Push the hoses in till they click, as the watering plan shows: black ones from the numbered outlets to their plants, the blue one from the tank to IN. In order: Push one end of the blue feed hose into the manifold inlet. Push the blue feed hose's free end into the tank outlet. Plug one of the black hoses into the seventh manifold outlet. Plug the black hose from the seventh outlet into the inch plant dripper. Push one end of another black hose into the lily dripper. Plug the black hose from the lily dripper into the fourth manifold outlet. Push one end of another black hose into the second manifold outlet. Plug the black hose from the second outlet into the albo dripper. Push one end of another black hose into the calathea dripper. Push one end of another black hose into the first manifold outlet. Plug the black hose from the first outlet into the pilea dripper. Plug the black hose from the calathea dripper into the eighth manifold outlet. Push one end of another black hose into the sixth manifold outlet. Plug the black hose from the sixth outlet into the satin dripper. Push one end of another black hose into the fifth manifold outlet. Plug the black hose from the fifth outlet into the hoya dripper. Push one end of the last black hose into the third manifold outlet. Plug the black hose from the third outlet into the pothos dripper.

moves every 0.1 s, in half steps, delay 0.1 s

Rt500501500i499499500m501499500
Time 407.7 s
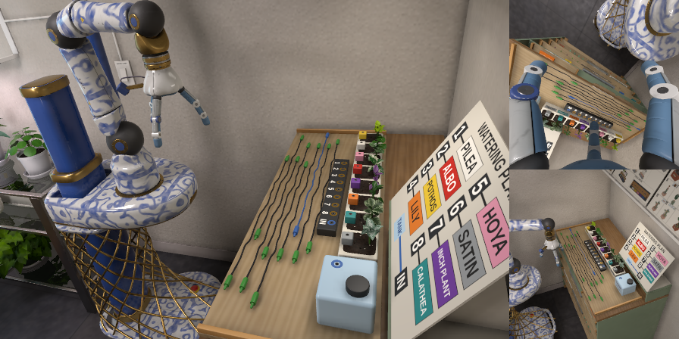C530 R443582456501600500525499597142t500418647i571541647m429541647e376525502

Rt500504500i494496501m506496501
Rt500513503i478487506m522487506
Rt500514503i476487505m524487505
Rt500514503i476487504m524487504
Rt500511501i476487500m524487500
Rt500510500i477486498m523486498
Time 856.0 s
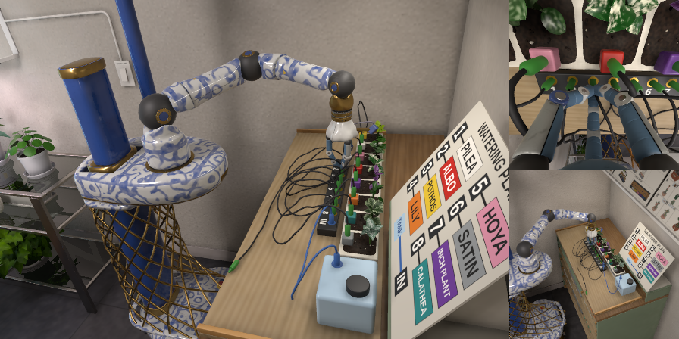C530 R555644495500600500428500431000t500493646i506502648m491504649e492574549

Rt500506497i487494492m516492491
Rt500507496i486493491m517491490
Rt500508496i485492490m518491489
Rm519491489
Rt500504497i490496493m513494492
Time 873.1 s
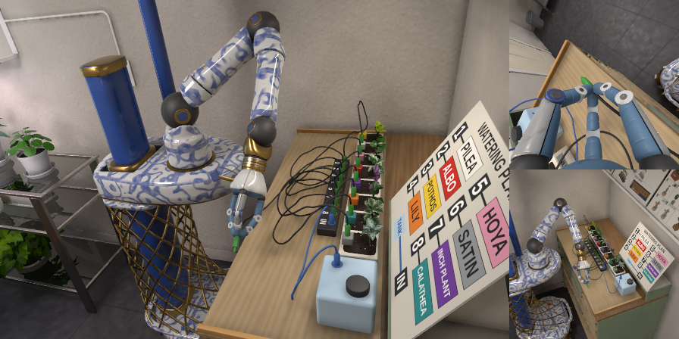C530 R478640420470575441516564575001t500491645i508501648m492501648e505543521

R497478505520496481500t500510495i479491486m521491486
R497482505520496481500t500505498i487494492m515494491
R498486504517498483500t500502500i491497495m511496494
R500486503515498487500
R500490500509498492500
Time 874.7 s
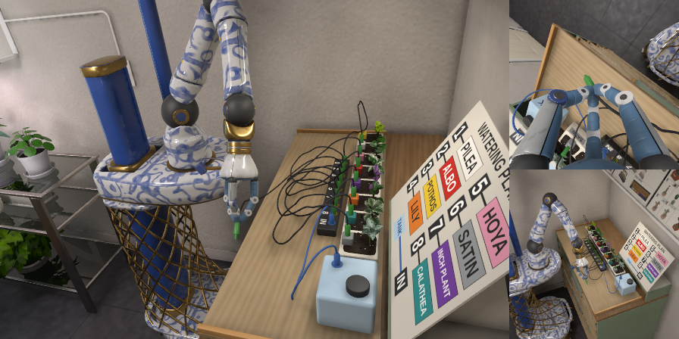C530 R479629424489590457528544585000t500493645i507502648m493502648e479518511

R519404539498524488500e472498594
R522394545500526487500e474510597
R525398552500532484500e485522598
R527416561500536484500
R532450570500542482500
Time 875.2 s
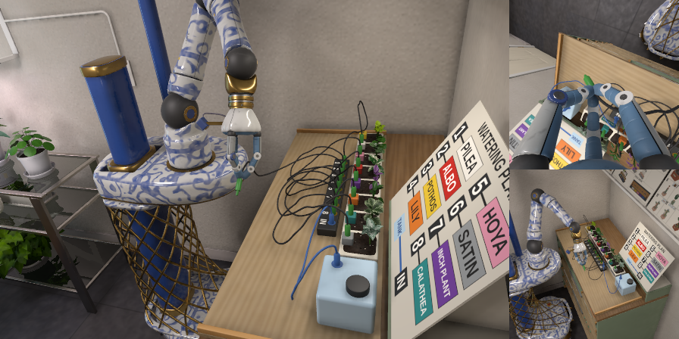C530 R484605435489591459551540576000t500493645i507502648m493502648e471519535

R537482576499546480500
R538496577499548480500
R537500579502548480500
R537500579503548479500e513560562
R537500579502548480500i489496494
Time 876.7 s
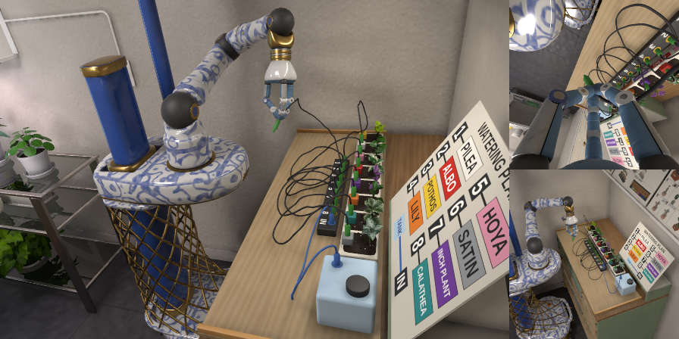C530 R512599497489595471592499461000t500493645i508501648m493502648e473565580

R543502571503550485500e481490505
R551500561503550485500e490478498
R565500550501552486500e507472486
R575502539501550486500e522470476
R582502536501552486500e531472472
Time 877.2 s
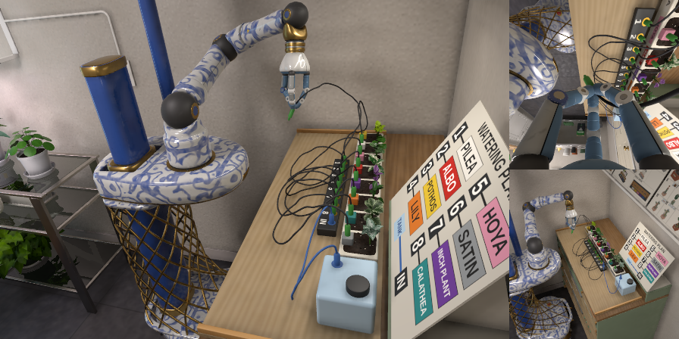C530 R525599515488596476565489424000t500493645i507501648m493502648e471563580

R582500533501552486500e536472468
R581500531501550486500e537472464
R581502531501550486500e538474461
R584502532501552486500e542478457
R585502533501552486500e547490456
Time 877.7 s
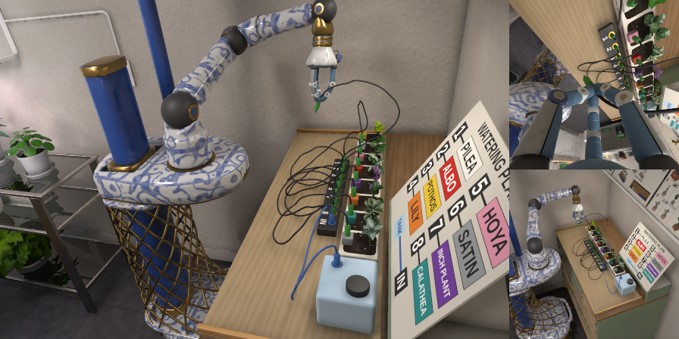C530 R546599524488597480522483404000t500493645i507501648m493503648e481557571

R582502533501550486500e551494452
R582504533501550489500e555498444
R583502535501552489500e561504433
R582506533501552489500
R578524531501550489500
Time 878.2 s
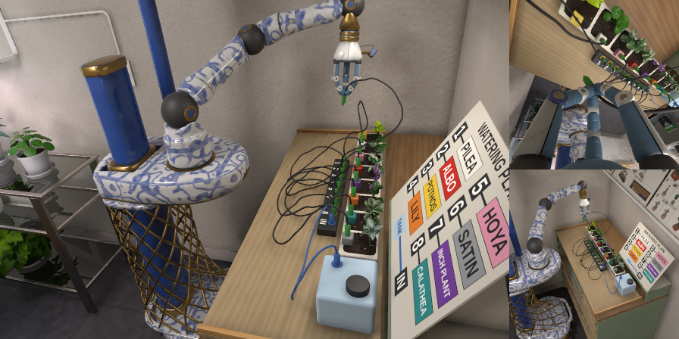C530 R568599534488598484475482405000t500492645i507501648m493503648e496556557

R576544528502548490500
R567568527504542492500
R548578520505534493500e557562406
R523550512505520496500e527540449
Re510514478
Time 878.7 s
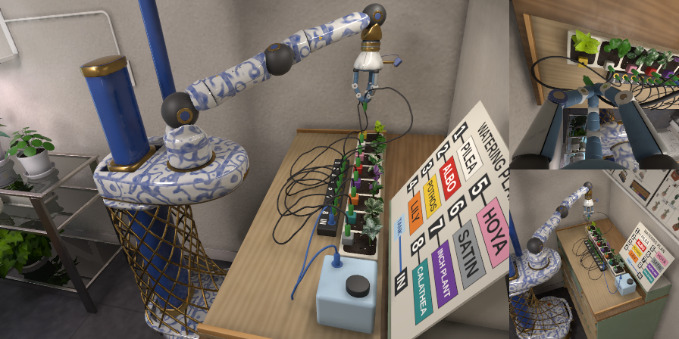C530 R585611541489599488439484423000t500492645i507501648m493503648e515569533

R503502500
hold
hold
hold
hold
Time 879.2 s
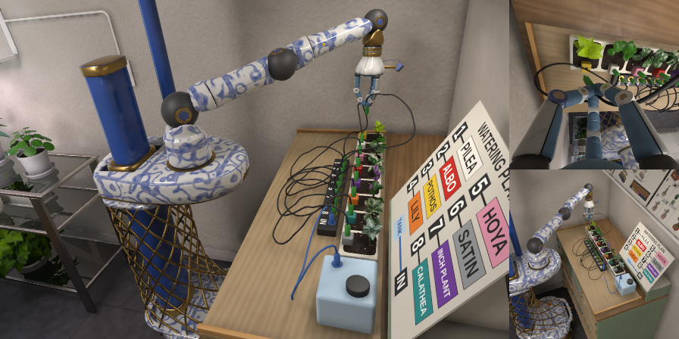C530 R586613542489599490436485425000t500492645i507501648m493503648e516571530

hold
R500498500
hold
hold
R499514498499500498500e477496563
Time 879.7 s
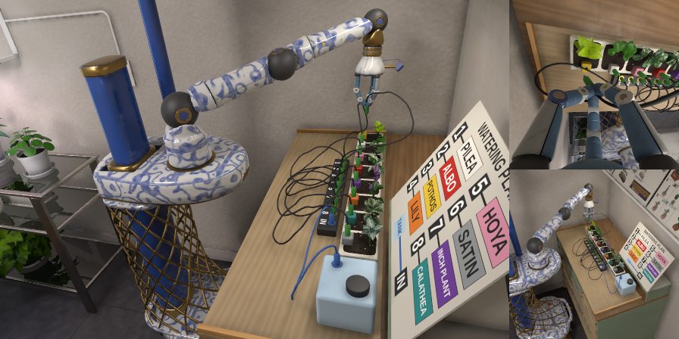C530 R586613542489599490436485425000t500492645i507501648m493503648e516571530

R497532497499498496500e464496600
R488548502497498497500e462500589
R487550497e470508564
R489544499e477512545
R491532502497500497500e487510534
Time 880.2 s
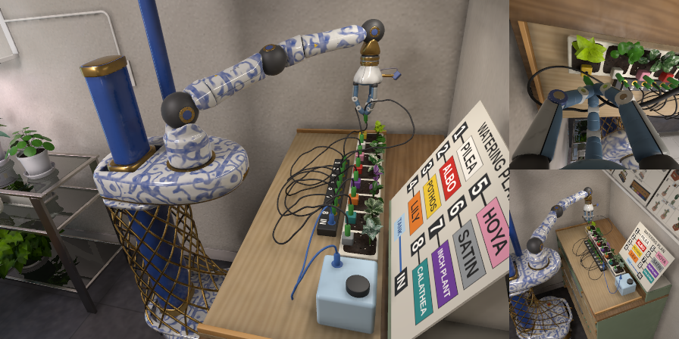C530 R585622541491599490436487424000t500492645i507501648m493503648e509571547

R496516501
R497506500
hold
hold
hold
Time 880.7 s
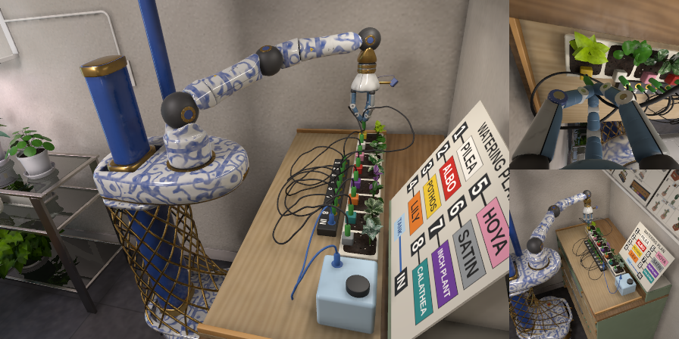C530 R584627542492599489436487425000t500492645i507501648m493503648e507572552

hold
hold
R502506499
R503512497
R502514499
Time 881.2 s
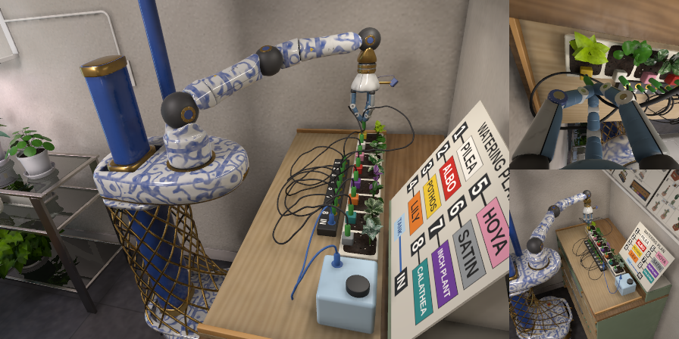C530 R584627542492599489436486425000t500492645i507501648m493503648e507573552

R500514500
R494508502
R490504506
R489504509
R488504507
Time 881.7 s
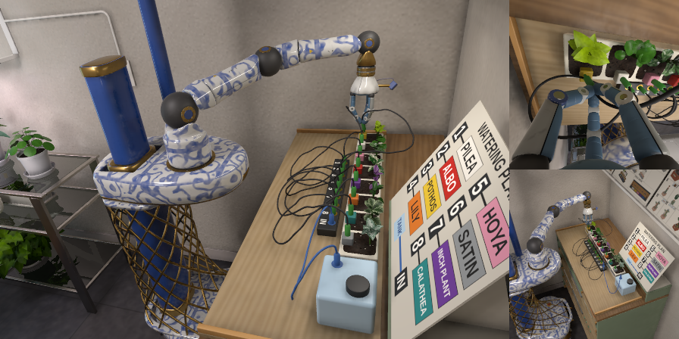C530 R583629542493599489436487425000t500493645i507502648m493503648e506573553

R488504507
R488502507i488496493m512494493
R488502507t500504498i487495492m513493492
R488500507i486494492m514493492
Rt500502499i489496494m511495494
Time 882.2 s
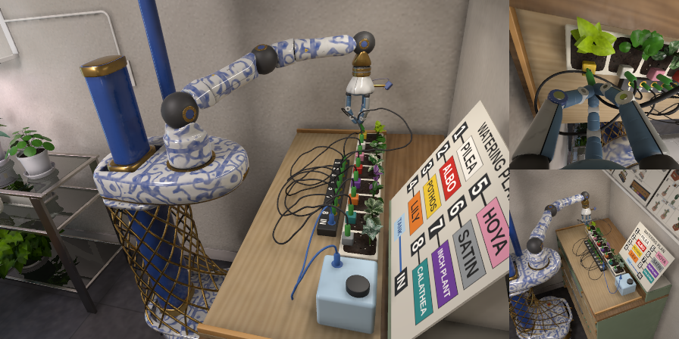C530 R580630544492599489436487425000t500493645i507501648m493503648e502572558

hold
hold
hold
hold
hold
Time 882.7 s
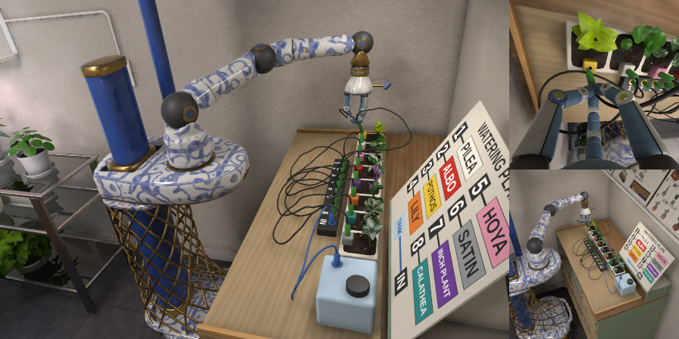C530 R579630545492599489436487425000t500492645i507501648m493503648e502572558

R505496493
R510490487
R513486484i488496494m512495494
R511486485i489497494m511495494
R506490492
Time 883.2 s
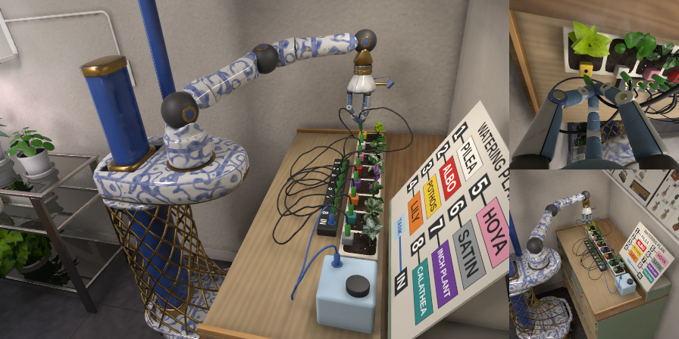C530 R581627542492599489436486425000t500492645i507501648m493503648e504571556

hold
hold
hold
hold
hold
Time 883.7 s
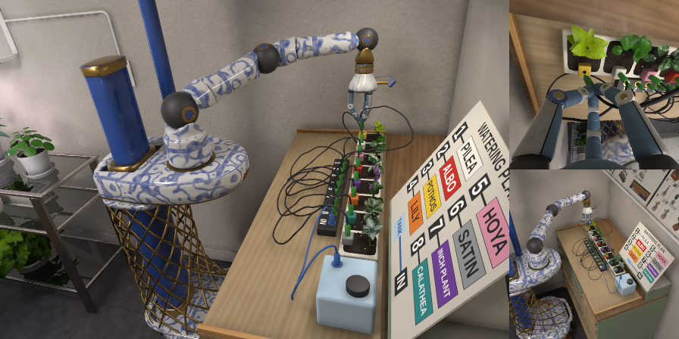C530 R581627541492599489436486425000t500492645i507501648m493503648e504571554

hold
hold
hold
hold
hold
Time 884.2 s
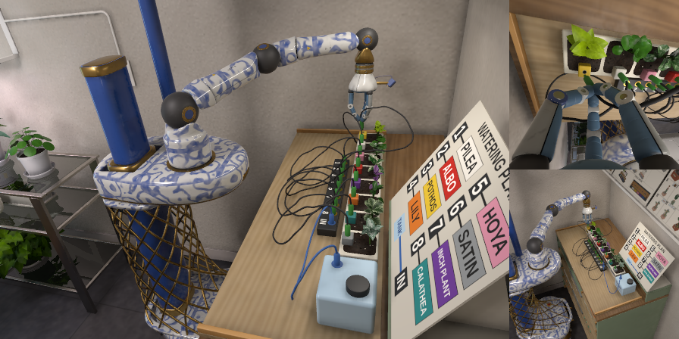C530 R581627541492599489436486425000t500492645i507501648m493503648e504571554

hold
hold
R504506499
R507514499
R504514499
R498510501
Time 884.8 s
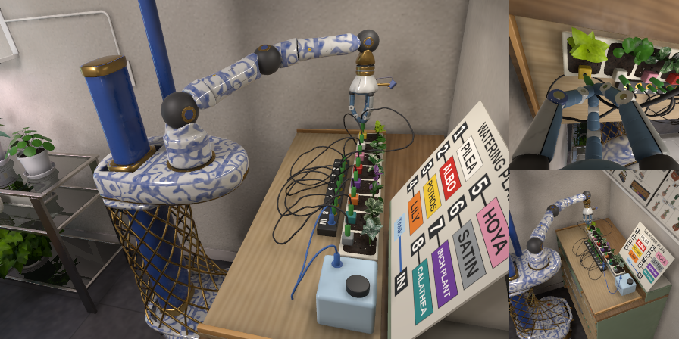C530 R582629541492599489436486425000t500492645i507501648m493503648e505572554

R496508501
R496508501
R497508500
R498510501
hold
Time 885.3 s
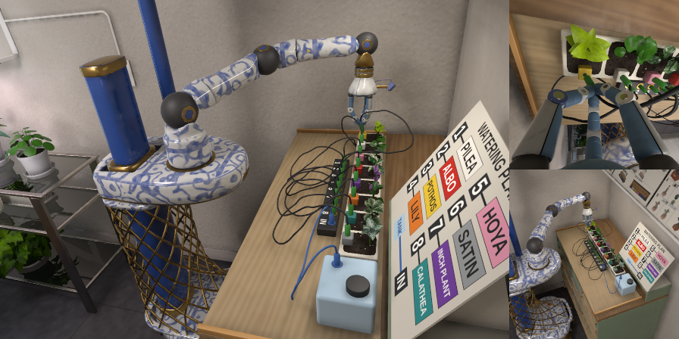C530 R581630541492599489436487425000t500493645i508502648m493503648e504572555

Ri488496494
Rt500503499i487495493m512493493
Rt500504498i486494492m513493492
Ri485494491m514492491
Rt500505497i484493490m515491490
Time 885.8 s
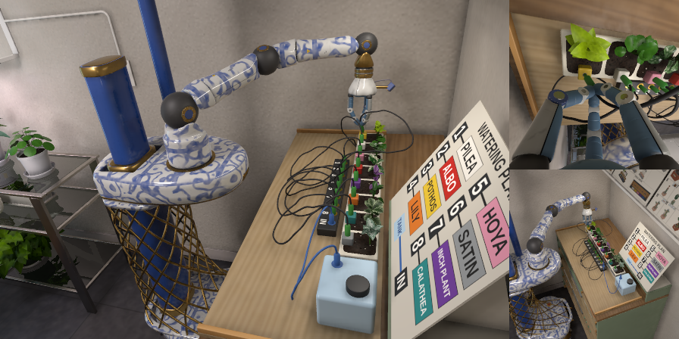C530 R581630541492599489436487425000t500493645i508502648m493504648e504573555

Rt500506497i483492490m516491490
Ri482492489m517490489
R505508503506500498500t500507496i481492488m518490488e500506503
R511508507512500493500t500508496i480491487m519489487
R512510508515500490500t500507496i480491488m518490488
R512512511515498490500t500503499i486495493m513493493
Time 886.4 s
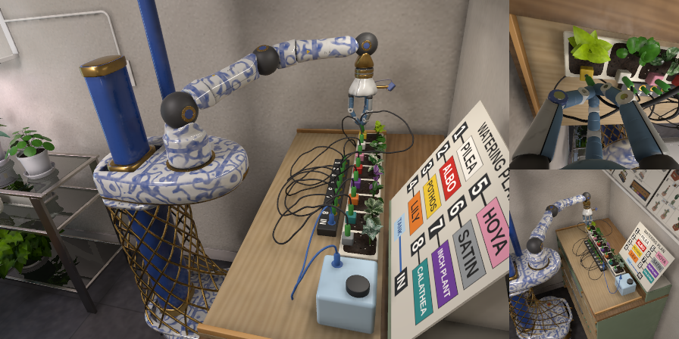C530 R582630542495600493435491424000t500494644i507501647m494503647e504572556

R508514509510498494500t500501500i489496495m510495495
R504518505
R501522502
R501526502
R501526502
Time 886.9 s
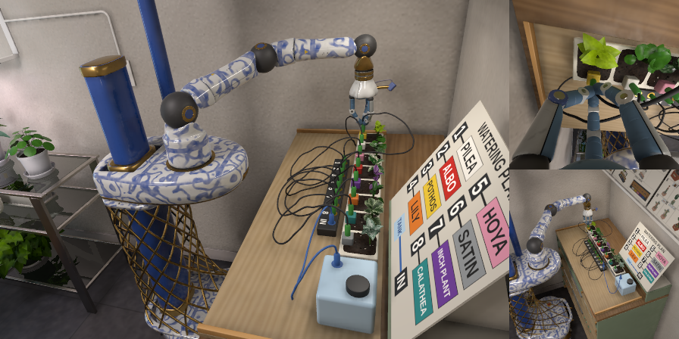C530 R584631544500600500436500423000t500493645i508501647m494502648e503571557

R501522502
R503524500
hold
Rt500501500
hold
R501522502
R501514502
R501504502
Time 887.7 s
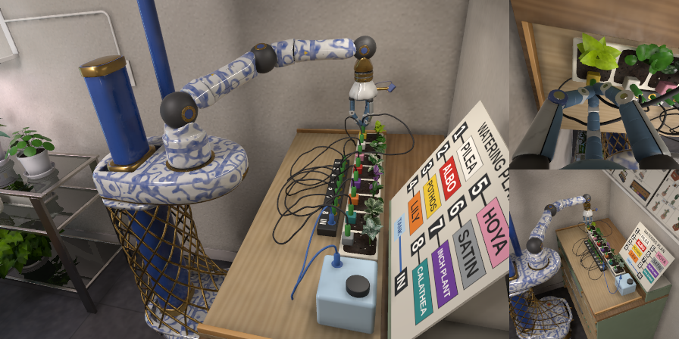C530 R584632544501600500436500423000t500493644i508501647m494502647e503571557

R501496502
R503492500
R502494499t500502499i487496494m512494494
Rt500503498i486495492m513494492
Rt500505497i484495491m514493491
